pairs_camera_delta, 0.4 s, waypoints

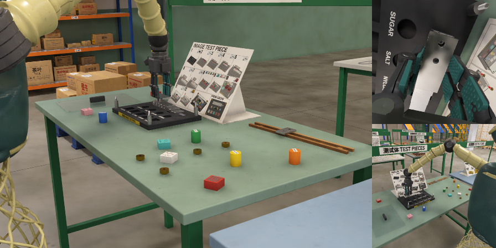R -104 -131 1889, 3 96 28, 85 -17 49, 39. Base. Camera 466, -3 -96 -27

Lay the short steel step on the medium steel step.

position x=+1 y=+1 z=-1 grip=-39 | base forward=+0 left=+0 turn_left=+0.0
